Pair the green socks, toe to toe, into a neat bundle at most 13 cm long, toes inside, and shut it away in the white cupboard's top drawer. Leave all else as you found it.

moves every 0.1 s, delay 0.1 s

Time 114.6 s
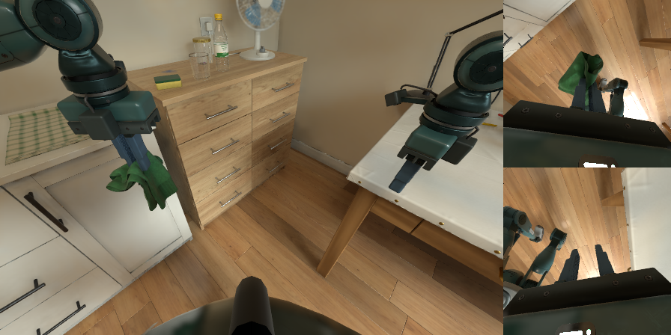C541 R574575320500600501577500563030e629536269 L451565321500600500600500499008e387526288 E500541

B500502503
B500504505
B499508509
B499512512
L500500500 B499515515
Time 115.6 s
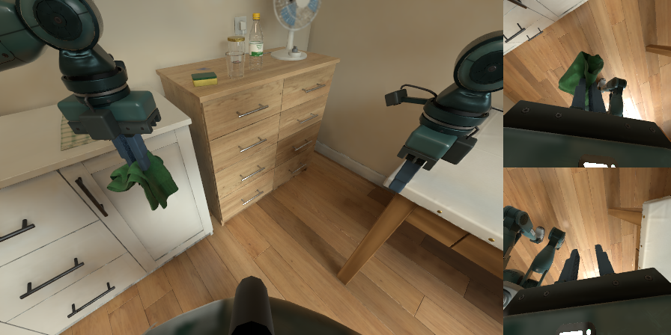C541 R574575320500600500577500563030e630536268 L451565321500600500600500499008e388526289 E500541

B497530533
B497532535
B497533537
B497535539
B496537540
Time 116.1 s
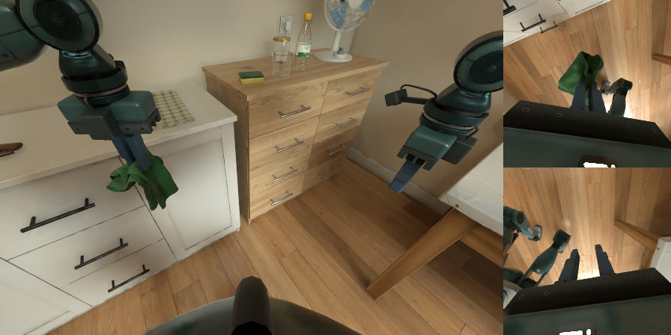C541 R574575320500600500577500563030e631536267 L451565321500600500600500499008e389526289 E500541

B496538541
B496539543
B496539544
B496539543
B496539543
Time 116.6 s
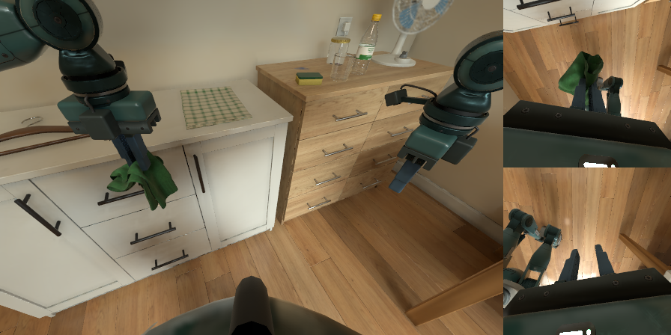C541 R574575320500600500577500563030e631536267 L451565321500600500600500499008e389526289 E500541

B497540543
B497540543
B496539542
B496537541
B496536540
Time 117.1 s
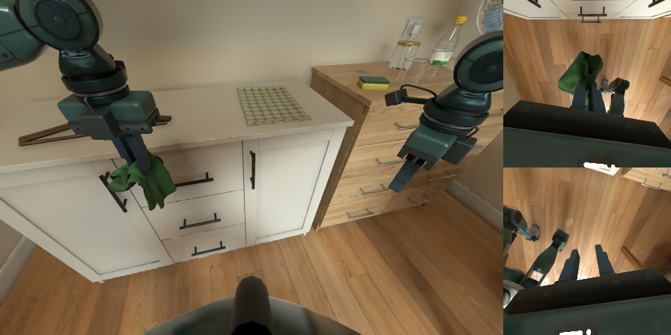C541 R574575320500600500577500563030e628536269 L451565321500600500600500499008e386526287 E500541

B497534538
B497533536
B497531534
B497529532
B498527530
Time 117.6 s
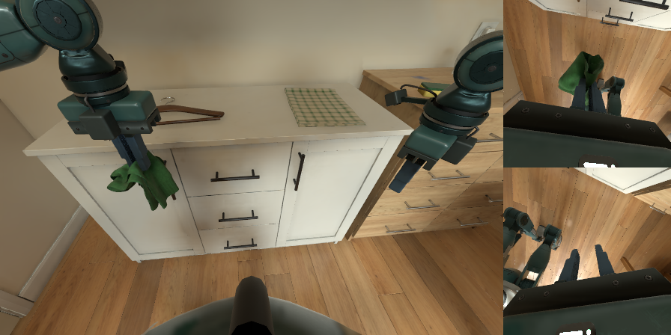C541 R574575320500600500577500563030e630536268 L451565321500600500600500499008e389526289 E500541

B498524527
B499522524
B499519521
B499516518
B499513514
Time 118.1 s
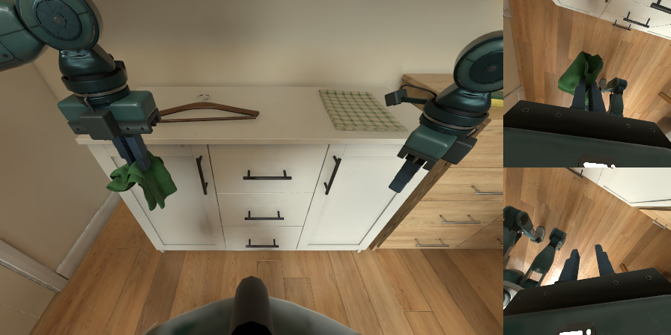C541 R574575320500600500577500563030e628536269 L451565321500600500600500499008e386526287 E500541

B499510511
B499507507
B500503504
hold
hold
